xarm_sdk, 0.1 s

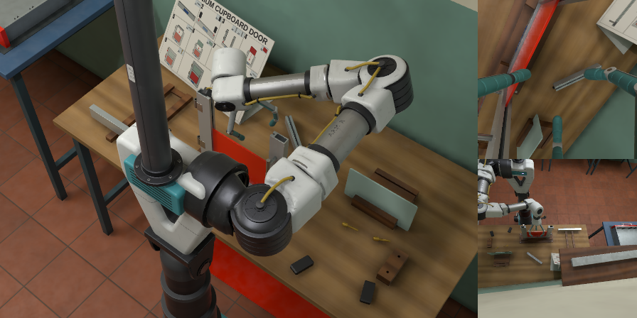R 427 119 264, 32 -1 -95, 95 -1 32, 86, tips 0 -49 200, 43 25 200, -43 25 200. Base. Camera -484 -554 1569, 48 38 -79, 62 -79 0
arm.set_servo_cartesian([427.2, 118.7, 263.6, 161.3, 0.3, 89.2])
arm.set_gripper_position(416)
arm.move_thumb(0.0, -49.0, 199.9)
arm.move_index(42.6, 24.8, 199.6)
arm.move_middle(-42.6, 24.7, 199.8)
base.move(0.0, 0.0, 0.0)

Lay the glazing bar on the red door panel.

arm.set_servo_cartesian([493.7, 108.9, 254.3, 164.1, -1.4, 83.6])
arm.set_gripper_position(418)
arm.move_thumb(0.0, -49.2, 199.9)
arm.move_index(42.9, 24.9, 199.6)
arm.move_middle(-42.8, 25.0, 199.8)
base.move(0.0, -0.1, 0.0)
